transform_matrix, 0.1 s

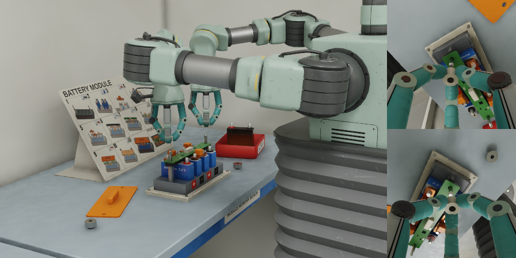R 579 -142 1024, 0 0 -100, -99 -14 -1, 14, tips 0 -14 146, 14 8 146, -13 8 146. L 551 60 1024, -1 0 -100, 99 14 0, 14, tips 0 14 146, 13 -8 146, -13 -7 146. Base. Camera -409 1163 1392, 60 -76 -23, -79 -62 -2
right matrix: 0.144 -0.990 0.005 0.579 -0.990 -0.144 0.004 -0.142 -0.004 -0.005 -1.000 1.024; gripper: 0.014; thumb: 0.000 -0.014 0.146; index: 0.014 0.008 0.146; middle: -0.013 0.008 0.146
left matrix: -0.145 0.989 -0.005 0.551 0.989 0.145 0.004 0.060 0.005 -0.005 -1.000 1.024; gripper: 0.014; thumb: 0.000 0.014 0.146; index: 0.013 -0.008 0.146; middle: -0.013 -0.007 0.146
base: 0.000 0.000 0.000

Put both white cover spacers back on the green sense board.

right matrix: 0.146 -0.989 0.004 0.579 -0.989 -0.146 0.005 -0.139 -0.005 -0.005 -1.000 1.012; gripper: 0.000; thumb: 0.000 -0.006 0.142; index: 0.004 0.002 0.141; middle: -0.002 0.001 0.140
left matrix: -0.143 0.990 -0.006 0.550 0.990 0.143 0.002 0.057 0.003 -0.006 -1.000 1.011; gripper: 0.000; thumb: 0.000 0.006 0.143; index: 0.002 -0.001 0.141; middle: -0.002 -0.001 0.141
